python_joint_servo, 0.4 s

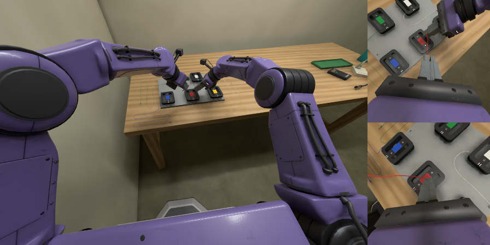R joints 117 6 5 52 52 -62 115, 721 -163 74, 31 54 -79, 86 -51 -1, 0. L joints 140 -12 26 74 23 -36 157, 629 -79 165, 40 -46 -79, -74 -68 2, 3. Torso joints 628. Camera 125 -10 537, 61 -8 -79, -12 -99 0
right.servo_j([2.046, 0.096, 0.082, 0.903, 0.900, -1.077, 2.006])
right.gripper.move(0.000)
left.servo_j([2.449, -0.206, 0.447, 1.296, 0.396, -0.625, 2.743])
left.gripper.move(0.003)
torso.move(0.628)

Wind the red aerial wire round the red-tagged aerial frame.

right.servo_j([2.197, 0.179, 0.068, 1.203, 0.888, -0.959, 1.829])
left.servo_j([2.508, -0.194, 0.510, 1.440, 0.398, -0.503, 2.733])
left.gripper.move(0.000)
